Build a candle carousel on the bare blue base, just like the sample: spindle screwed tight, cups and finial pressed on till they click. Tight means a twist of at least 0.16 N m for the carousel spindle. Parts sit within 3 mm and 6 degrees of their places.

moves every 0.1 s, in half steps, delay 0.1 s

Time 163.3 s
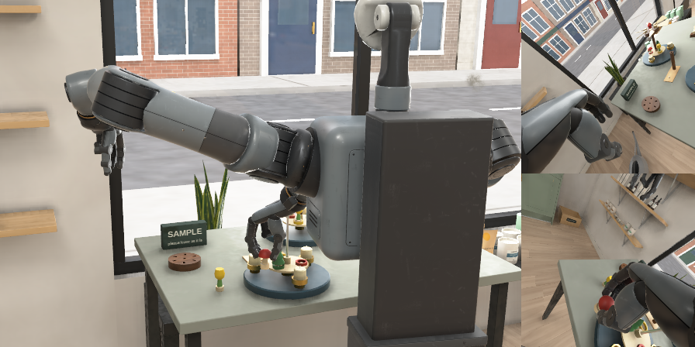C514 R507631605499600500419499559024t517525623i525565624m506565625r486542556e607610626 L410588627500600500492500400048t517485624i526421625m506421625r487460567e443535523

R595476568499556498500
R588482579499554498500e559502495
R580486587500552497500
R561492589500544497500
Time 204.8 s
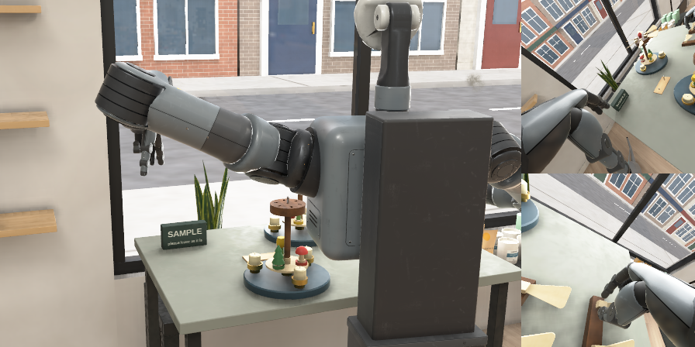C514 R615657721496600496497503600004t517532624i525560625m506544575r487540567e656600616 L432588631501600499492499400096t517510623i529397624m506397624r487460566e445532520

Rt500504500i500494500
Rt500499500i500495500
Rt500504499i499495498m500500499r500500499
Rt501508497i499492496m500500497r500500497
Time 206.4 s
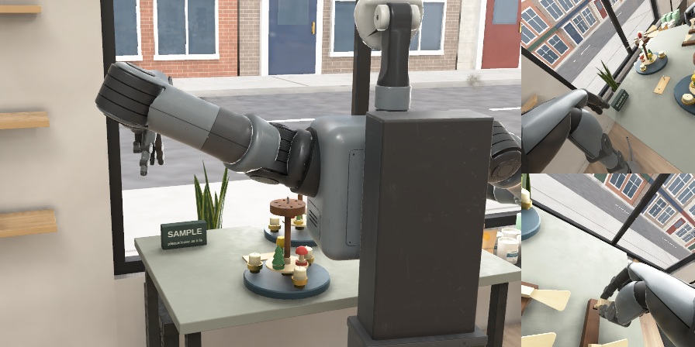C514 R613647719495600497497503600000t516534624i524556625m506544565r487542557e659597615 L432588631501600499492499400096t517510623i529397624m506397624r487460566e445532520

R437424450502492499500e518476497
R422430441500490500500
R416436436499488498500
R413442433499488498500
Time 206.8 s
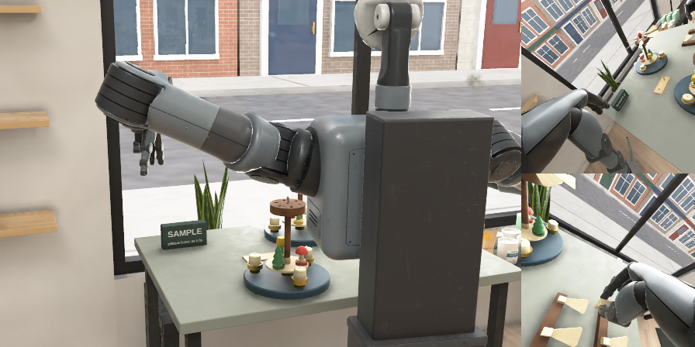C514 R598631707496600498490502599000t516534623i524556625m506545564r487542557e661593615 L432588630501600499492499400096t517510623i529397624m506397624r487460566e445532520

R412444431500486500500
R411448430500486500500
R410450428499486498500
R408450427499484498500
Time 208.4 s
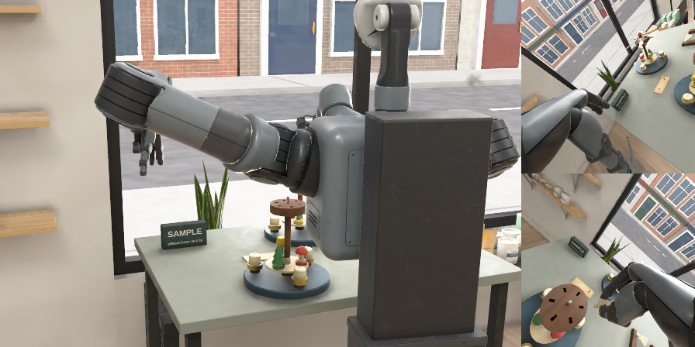C514 R523600647500600500455500589000t516534623i524556625m506545564r487542557e617589638 L432588630501600499492499400096t517510623i529397624m506397624r487460566e445532520

R488518491 L503498500
R498512497498498501500
R502506499
hold
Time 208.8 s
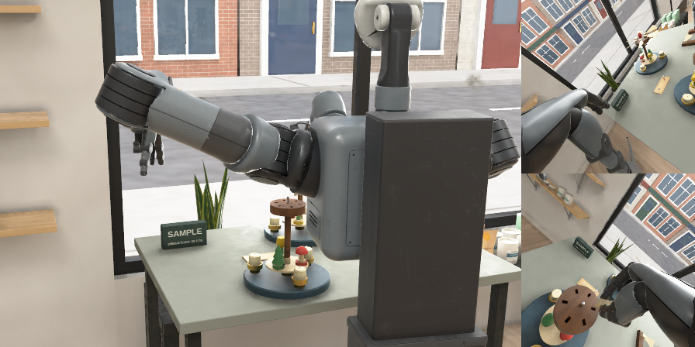C514 R521603646500600499454501589000t516534623i524556625m506545564r487542557e616590638 L432588631501600499492499400096t517510623i529397624m506397624r487460566e445532520

R500502500 L500500500
Rt503509498r500501499
L500500500
hold
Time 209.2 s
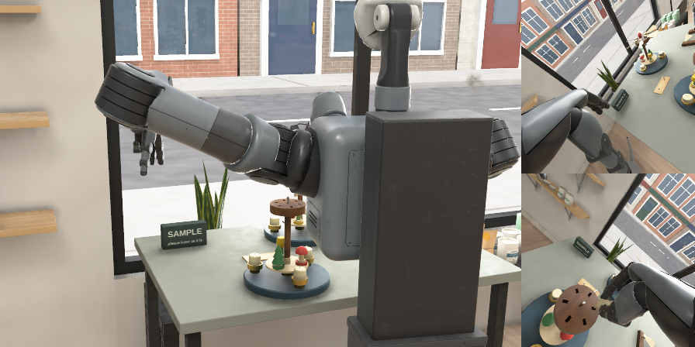C514 R521603646500600499454500589000t516534624i524556625m506545564r486543556e616590638 L432588631501600499492499400096t517510623i529397624m506397624r487460566e445532520

hold
R500502500503502500500
R501506502504508502500
R501510502505510504500
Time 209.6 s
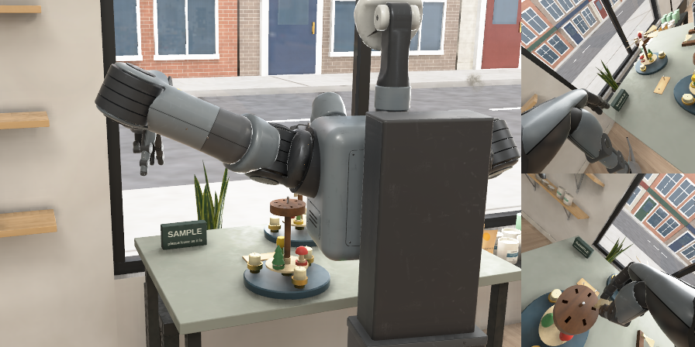C514 R521604646499600501456499590000t517534624i524556625m506545564r486543556e616590638 L432588631501600499492499400096t517510623i529397624m506397624r487460566e445532520

R502512499
R502512499
R501510502
R501510502
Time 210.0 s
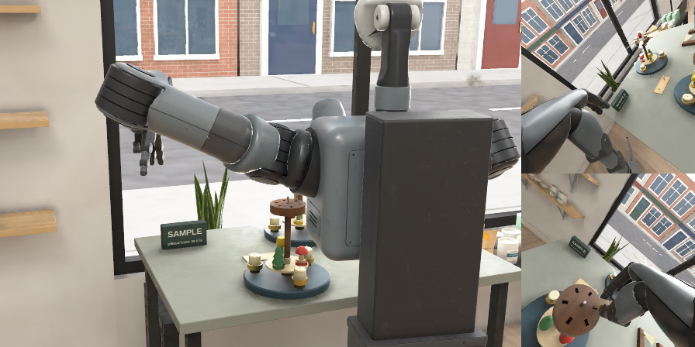C514 R521606646498600502458497591000t517534624i524556625m506545564r486543556e617592637 L432588631501600499492499400096t517510623i529397624m506397624r487460566e445532520

R500510500
R500510500
R500510500
R500510500
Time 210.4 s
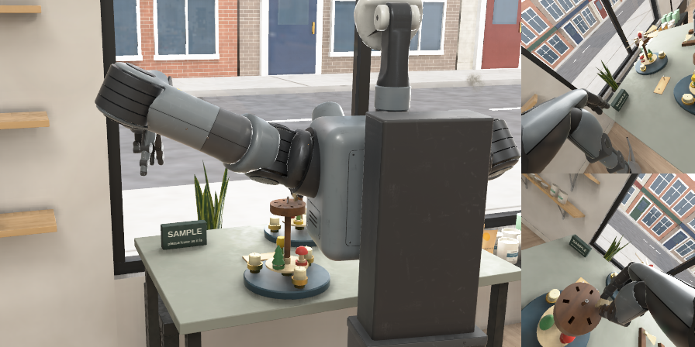C514 R521609646498600502458497591000t517534624i524556625m506545564r486543556e617593637 L432588631501600499492499400096t517510623i529397624m506397624r487460566e445532520

R500510500
R500510500
R500508500
hold
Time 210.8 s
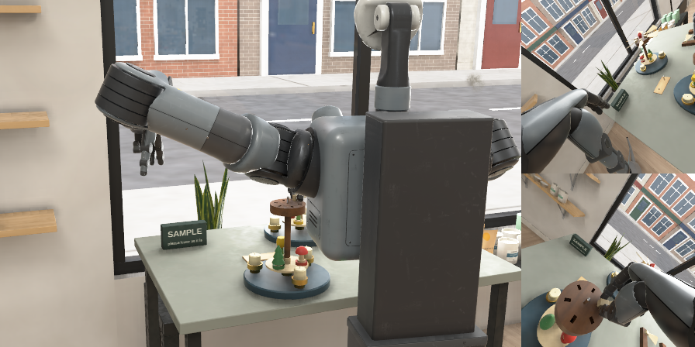C514 R521611646498600502458497591000t517534624i524556625m506545564r486543556e618593637 L432588631501600499492499400096t517510623i529397624m506397624r487460566e445532520

hold
Rt502507498i499493497
Rt501503499i500497499
Rt500499500i500501500
Rt500499500i500501500
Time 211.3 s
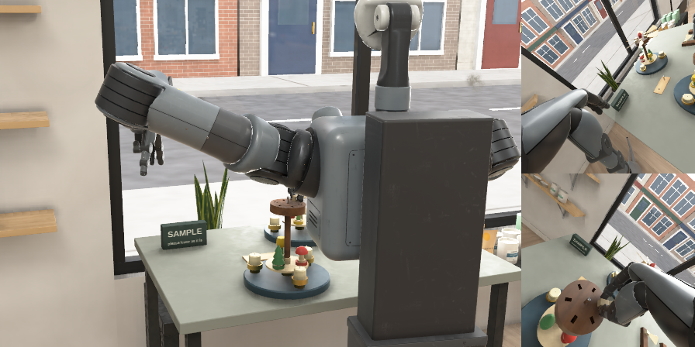C514 R521611646498600502458497591001t516533624i524557625m506545564r486543556e618593637 L432588631501600499492499400096t517510623i529397624m506397624r487460566e445532520

Rt500498500i500502500
Rt500497500i500502500
Rt500495500i500506500m500500501r500499501
Rt501493500i501507500m500499505r500499505
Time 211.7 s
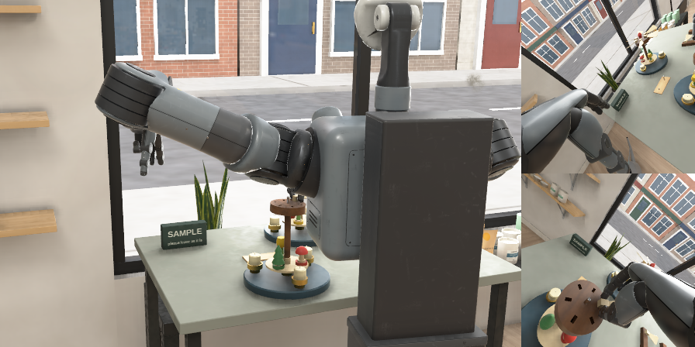C514 R521611646498600502458497591005t516531624i525559625m506545564r486543556e618593637 L432588631501600499492499400096t517510623i529397624m506397624r487460566e445532520

Rt501495500m500498507r500497506
Rt500498500m500499507r500498507
Rm500500506r500499505
Rr500500504
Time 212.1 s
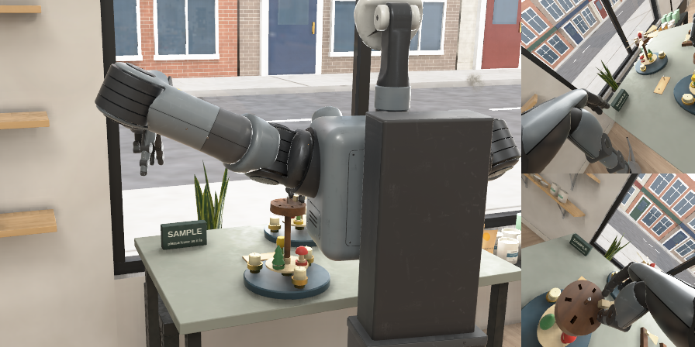C514 R521611646498600502458497591013t517525624i525566625m506543571r487540563e618593637 L432588631501600499492499400096t517510623i529397624m506397624r487460566e445532520

hold
hold
R502482499t500496500i500503500m500500501r500500501
R503466500
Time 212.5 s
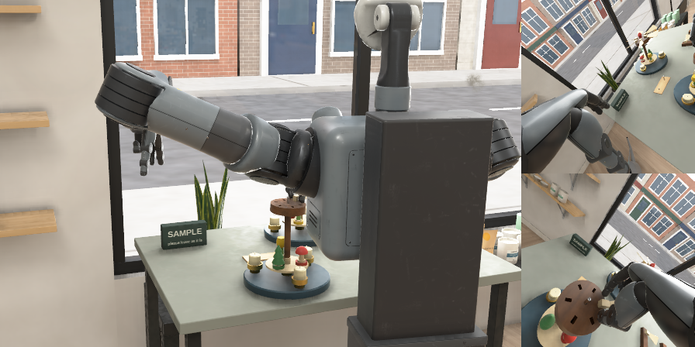C514 R521609646498600502458497591014t516525624i525566625m506543574r487540566e618593637 L432588631501600499492499400096t517510623i529397624m506397624r487460566e445532520

R509456508t500498500
R519456518500504500500
R539472538500506500500t500501500
R558496556499506498500
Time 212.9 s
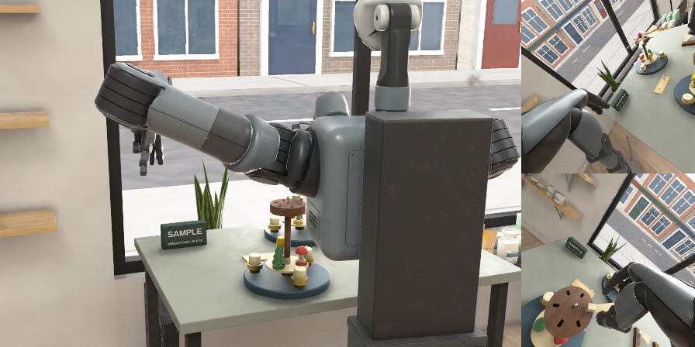C514 R526601650498600502460497592017t517523624i525569625m506543575r487540567e620590638 L432588630501600499492500400096t517510623i529397624m506397624r487460566e445532520

R575518571497510500500e576500484
R584534579498514501500
R585542584498516501500
R583546582498516501500
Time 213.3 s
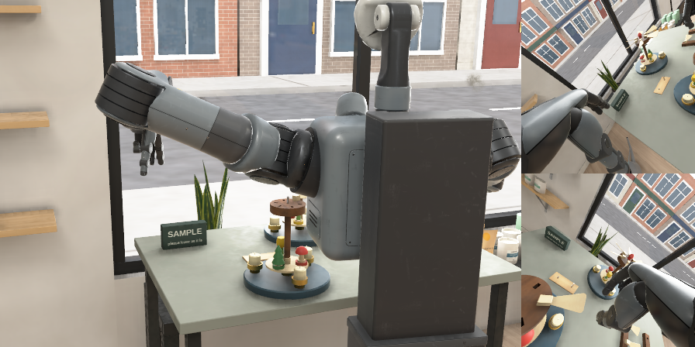C514 R543607667498600501469499595016t517523624i525569625m506543575r487540567e636592633 L432588631501600499492500400096t517510623i529397624m506397624r487460566e445532520

R582550581498516501500 L499500498
R581554579498516501500
R581556579498518501500
R581558579500518500500e536502475
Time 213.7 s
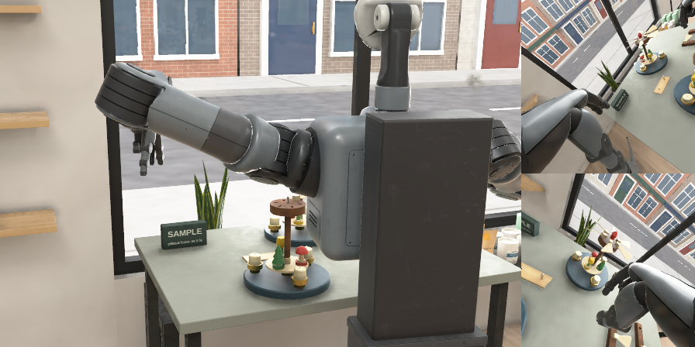C514 R560619684497600499481500598016t517523624i525569625m506543575r487540567e648594626 L432588630501600499492500400096t517510623i529397624m506397624r487460566e445532520

R577562577500516500500e530502477
R576566576500516503500e523506480
R572572571500514503500
R566574563500512500500
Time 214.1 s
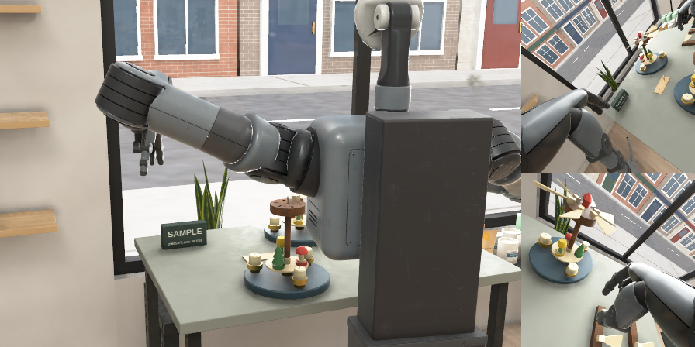C514 R577633701496600498492501600016t517523624i525569625m506543575r487540567e653595622 L432588630501600499492499400096t517510623i529397624m506397624r487460566e445532520

R548570546500510500500
R532562531501506502500
R515544516501504502500
R504526505
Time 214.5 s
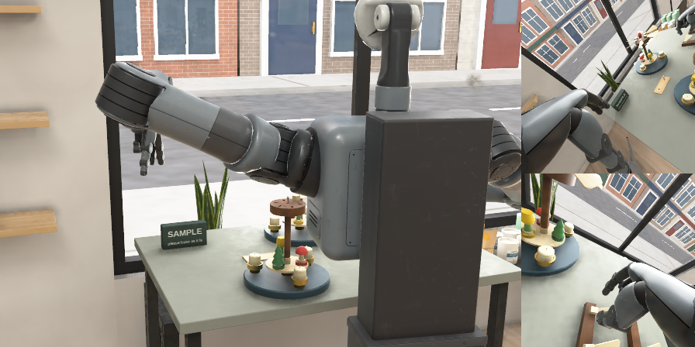C514 R585646709495600498498502600016t517523624i525569625m506543575r487540567e652599620 L432588630501600499492499400096t517510623i529397624m506397624r487460566e445532520

R498514501
R500508500
hold
hold
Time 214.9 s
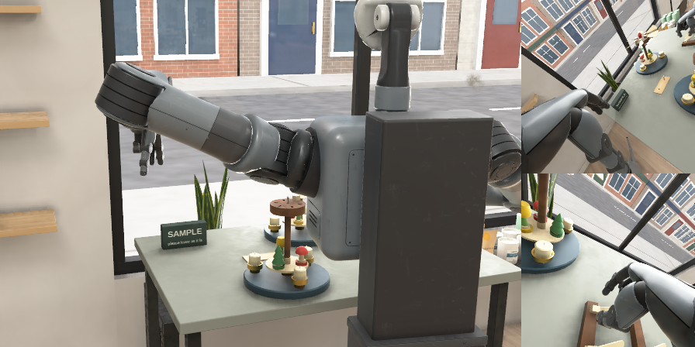C514 R584649709495600498498502600016t517523624i525569625m506543575r487540567e652600620 L432588630501600499492499400096t517510623i529397624m506397624r487460566e445532520

hold
hold
R500500500
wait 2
R500518500499500498500t500506500i499494500
R500536500
R498540501i499493500
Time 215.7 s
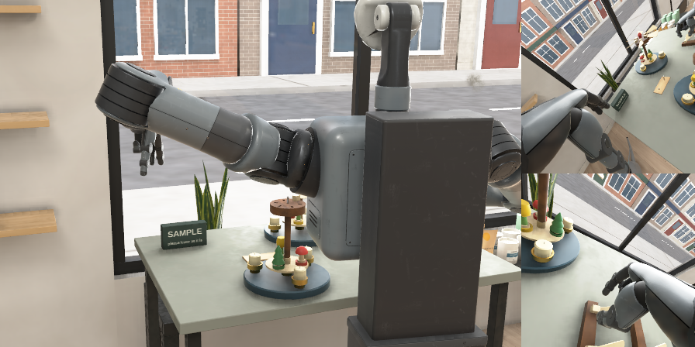C514 R585651709496600498498502600012t517526624i525566625m506543575r487540567e651601619 L432588630501600499492499400096t517510623i529397624m506397624r487460566e445532520

R498532501t500505500i499493500
R500520500t500505500i499493500
R502512499t500505500i499493499
Rt500505500i499492499
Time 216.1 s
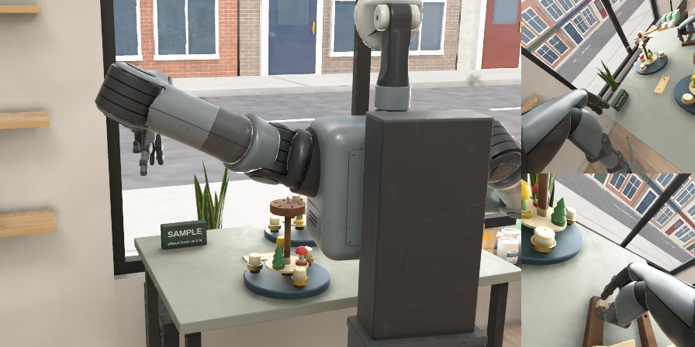C514 R584657709496600498498502600002t517532624i524558626m506543575r487540567e650603619 L432588630501600499492499400096t517510623i529397624m506397624r487460566e445532520

Rt501503499i500496499
Rt501507498i499493497m500500498r500500498
R500502500t501509497i499492496m500500497r500500497
Rm500500497
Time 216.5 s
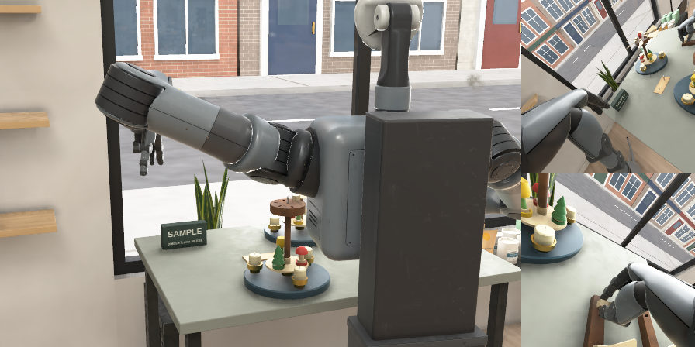C514 R585657709496600498498502600000t516533624i524555625m506544574r487540566e650603619 L432588630501600499492499400096t517510623i529397624m506397624r487460566e445532520

Rt502510497i499491497m500500497r500500497
Rt502509498m500500497r500500497
Rm500500497r500500497
hold
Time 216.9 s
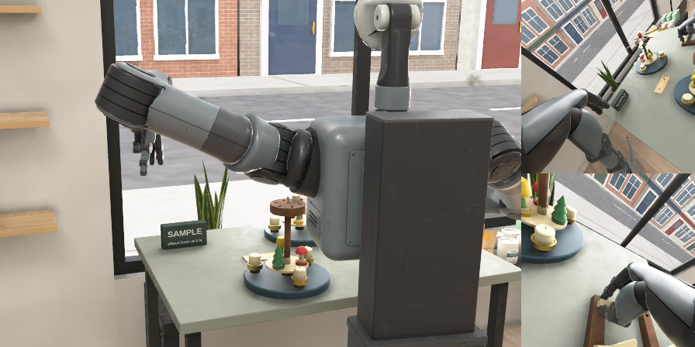C514 R584658709496600498498502600000t516533624i524555625m506544570r487540562e650603619 L432588630501600499492499400096t517510623i529397624m506397624r487460566e445532520

Rm500500497r500500497 L501500502
R502498499
R502486499
R500470500499498498500m500500497r500501498e508482507
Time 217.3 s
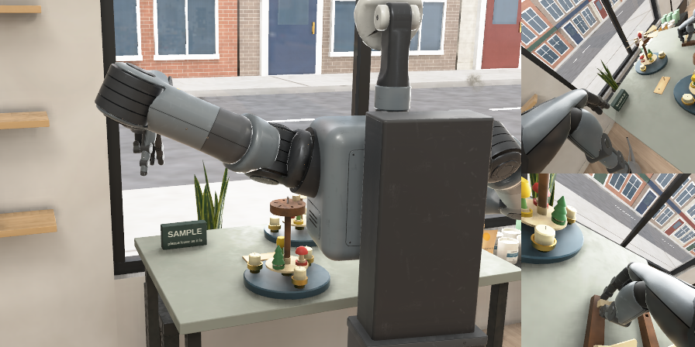C514 R585657709496600498498502600000t516533624i524555625m506544567r487540559e650603619 L432588631501600499492499400096t517510623i529397624m506397624r487460566e445532520

R494450495499494498500e510476510
R485440487500490500500e512476506
R462434471500482500500t503509498m500501499r500501499e510476507
R443434458502474499500 L499500498
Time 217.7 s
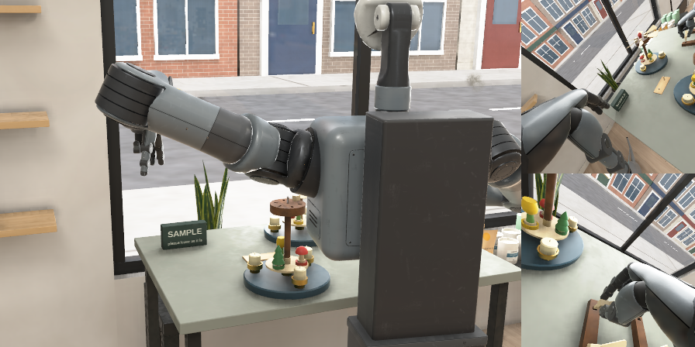C514 R582646707496600498492502600000t516533624i524555625m506544564r487541557e652598620 L432588631501600499492499400096t517510623i529397624m506397624r487460566e445532520

R425436449502464499500
R420438445499456498500
R416440446499452498500
R414440447500448500500
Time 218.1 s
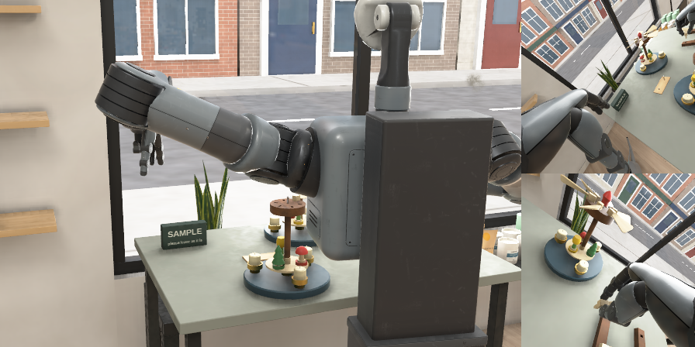C514 R566633696498600498464502593000t516533624i524555625m506545564r487542557e651594624 L432588630501600499492499400096t517510623i529397624m506397624r487460566e445532520

R413438449500444500500
R414436450502442499500
R415436449503442500500
R416438446501444502500
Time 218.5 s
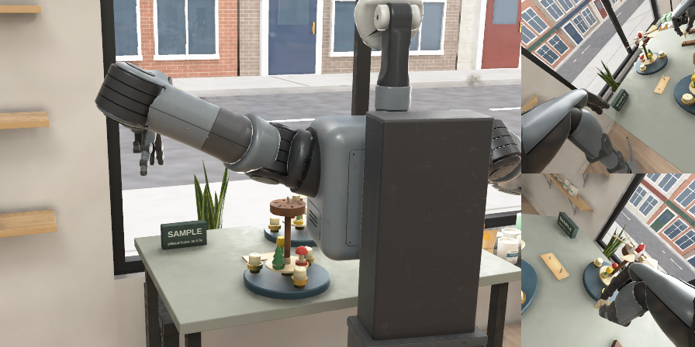C514 R548619684500600498429501571000t516533624i524555625m506545564r487542557e644589631 L432588630500600499492499400096t517510623i529397624m506397624r487460566e445532520

R418438442500444500500e453470534
R421440440500444500500e452466532
R423444433501448502500
R427450425501454502500
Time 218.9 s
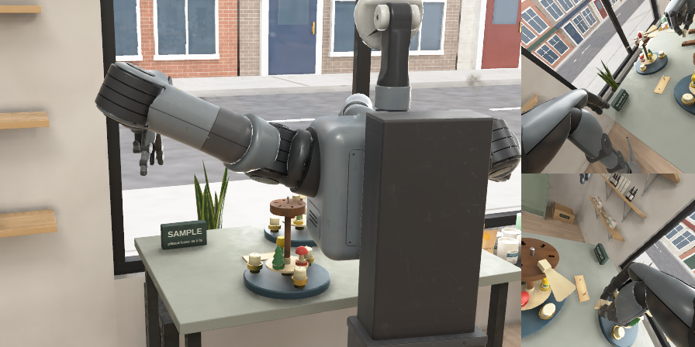C514 R530606672501600499407501536000t516533624i524555625m506545564r487542557e633582637 L432588630500600499492499400096t517510623i529397624m506397624r487460566e445532520

R434462417500460500500
R440476415498464501500
R452494428498474501500
R467510444501484502500 L503500500
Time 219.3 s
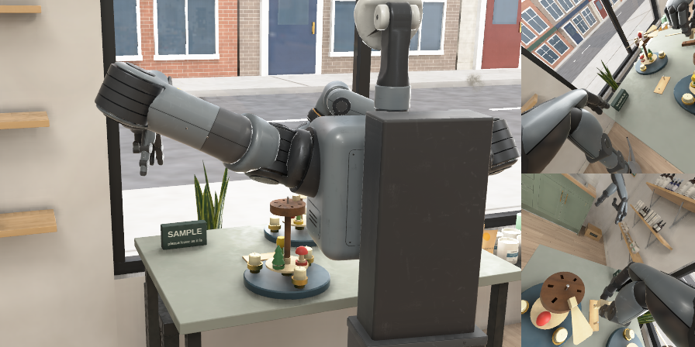C514 R516599654500600500400500507000t516533624i524555625m506545564r487542557e623581640 L432588630501600499492499400096t517510623i529397624m506397624r487460566e445532520

R483518468501492502500
R493518485498496501500
R499512496
R500508500
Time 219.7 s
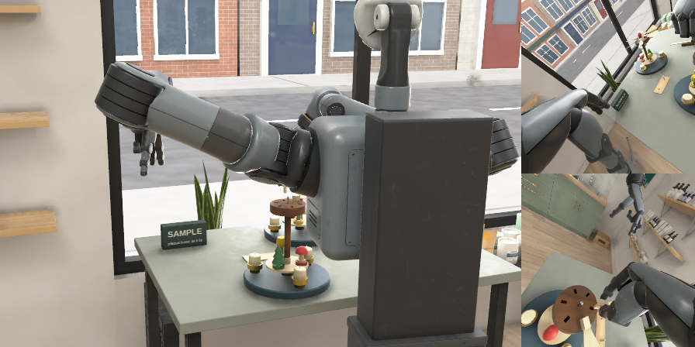C514 R512603648500600500400500501000t516533624i524555625m506545564r486542557e621583640 L432588630501600499492499400096t517510623i529397624m506397624r487460566e445532520

R500504500
R499502498 L499498498
hold
hold
